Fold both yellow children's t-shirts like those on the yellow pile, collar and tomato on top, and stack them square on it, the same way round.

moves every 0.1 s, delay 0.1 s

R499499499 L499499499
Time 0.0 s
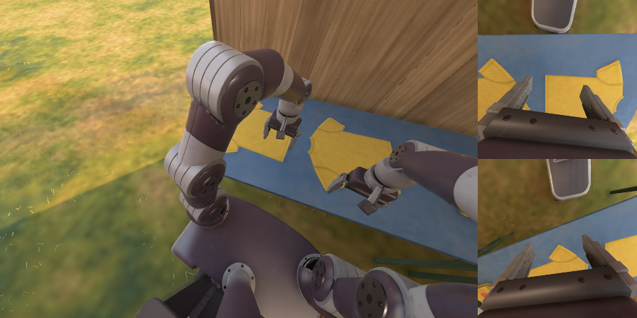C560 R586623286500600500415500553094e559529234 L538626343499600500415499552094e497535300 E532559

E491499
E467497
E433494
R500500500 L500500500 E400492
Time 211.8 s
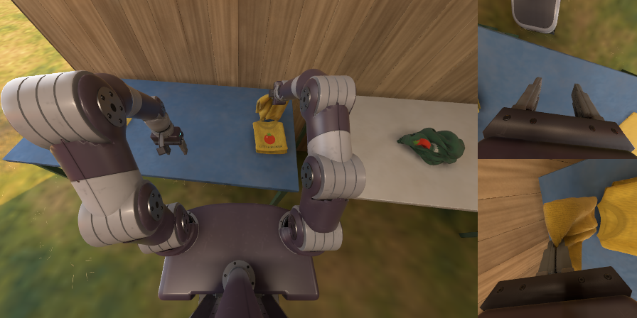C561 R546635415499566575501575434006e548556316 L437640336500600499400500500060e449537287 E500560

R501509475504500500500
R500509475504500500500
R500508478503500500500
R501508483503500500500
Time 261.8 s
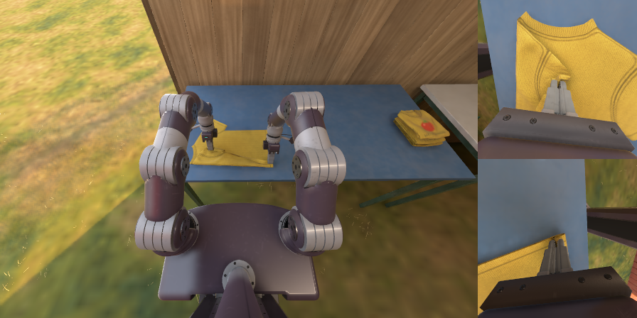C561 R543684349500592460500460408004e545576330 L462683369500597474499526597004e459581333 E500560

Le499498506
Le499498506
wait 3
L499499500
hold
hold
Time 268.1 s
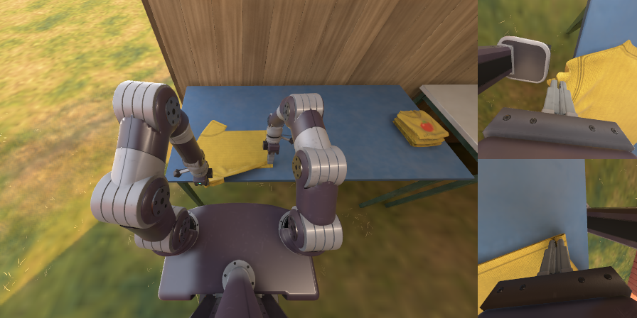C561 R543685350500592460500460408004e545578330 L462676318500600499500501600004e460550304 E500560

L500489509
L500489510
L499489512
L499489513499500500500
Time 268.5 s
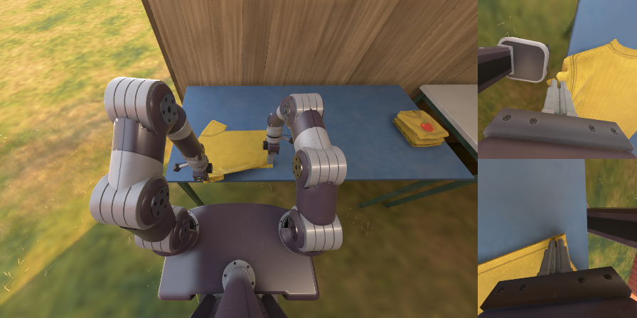C561 R543685350500592460500460408004e545577330 L462672322499600499500501600004e460548302 E500560

L500490515498500500500
L500492516497500500500
L499493517496500500500
L499494517496500500500
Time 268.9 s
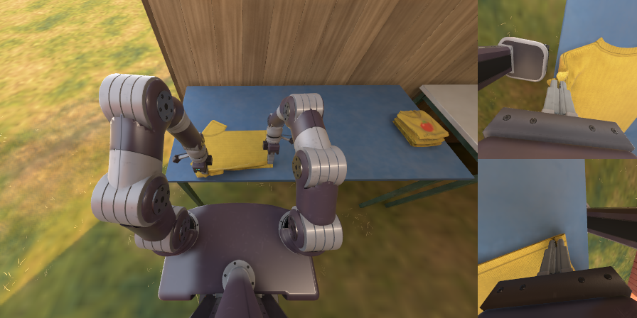C561 R543685350500592460500460408004e545577330 L461668330500600495500505600004e459547304 E500560

L500496518496500500500
L500497519496500500500
L499499519496500500500
L499500518496500500500
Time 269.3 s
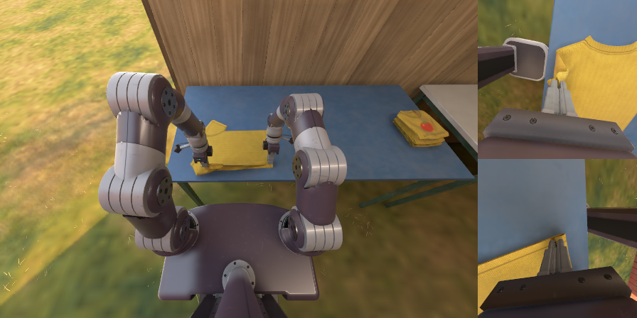C561 R543685350500592460500460408004e545577330 L461666338500599489500511599004e459550309 E500560

L499502517496500500500
L500504516496500500500
L500505516497500500500
L499506515497500500500
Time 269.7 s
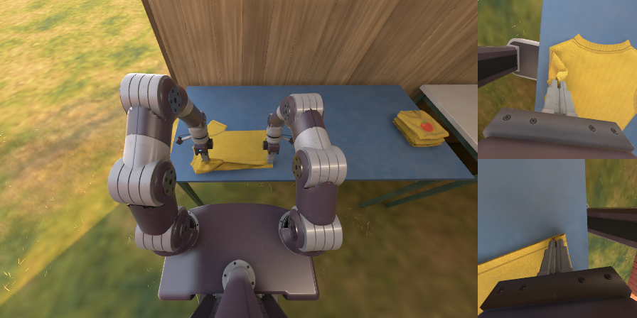C561 R543685350500592460500460408004e545577330 L461668345500598482500518598004e459556316 E500560

L499507514496500500500
L499508513496500500500
L500510511496500500500
L500510510497500500500
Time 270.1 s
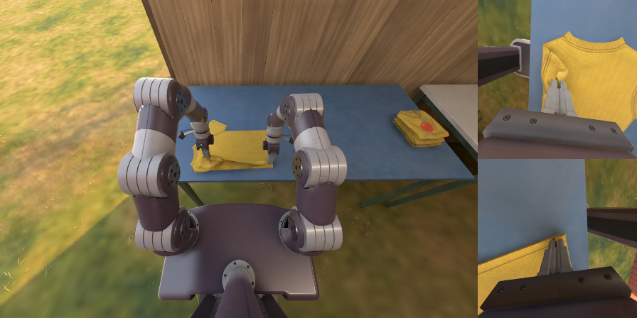C561 R543685350500592460500460408004e545577330 L460671352500597476500524597004e458563322 E500560

L500510509497500500500
L499511508497500500500
L500511506497500500500
L500511504497500500500
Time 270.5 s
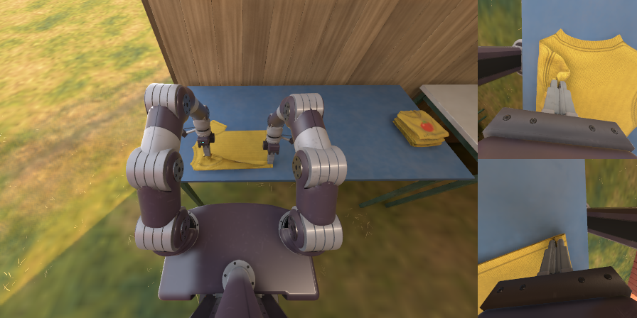C561 R543685349500592460500460408004e545577330 L460676356500596471500529596004e458570328 E500560

L500511503497500500500
L500510503498500500500
L500509502498500500500
L500508501
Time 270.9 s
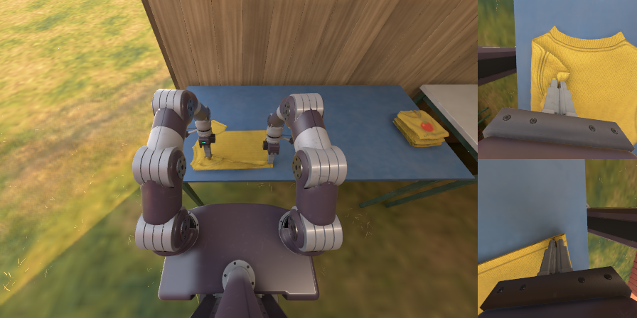C561 R543685349500592460500460408004e545577330 L460681358500594467500533594004e458576331 E500560

L500508500
L500507499
hold
hold
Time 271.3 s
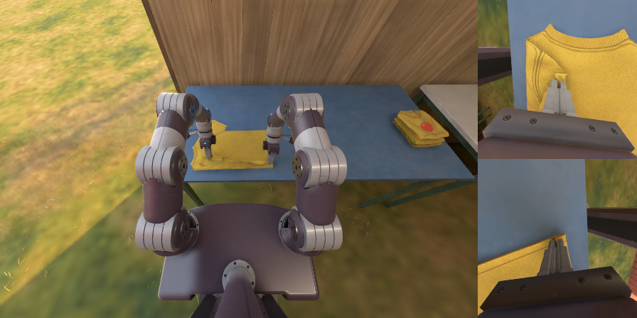C561 R543685349500592460500460408004e545577330 L460685358500594466500534594004e458579332 E500560

hold
hold
R500499502 L500500501501500500500
R500499506501500500500 L500499503502499500500
R500500507502500500500 L500499504502499500500
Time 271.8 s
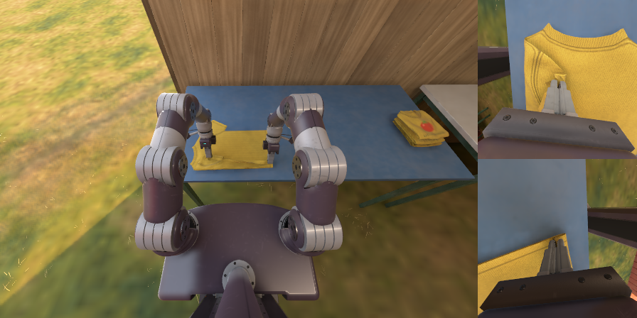C561 R543685351500592460500460408004e545578330 L460685359500594467499533594004e458579332 E500560

R500499507503500500514 L500499504502500500514
R500497506504500500500 L500498504503500500500
R500496505504500500500 L500496504
R500497502 L500497502501500500500
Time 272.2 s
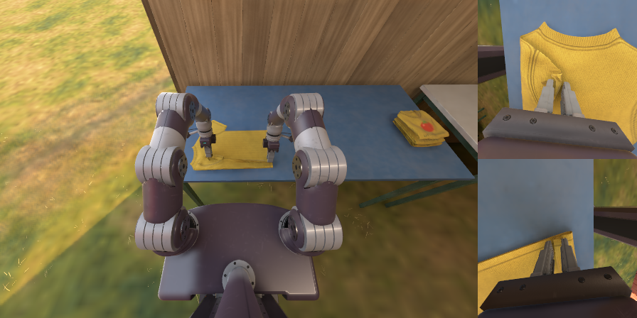C561 R543684354500594465500465406018e545577330 L460684361500595470499530595018e458578332 E500560

R500498500 L500498501501500500500
R500496500502500500500 L500494500502500500500
R500493500503500500503 L500488500503500500504
R500491500504500500500 L500484500505500500500
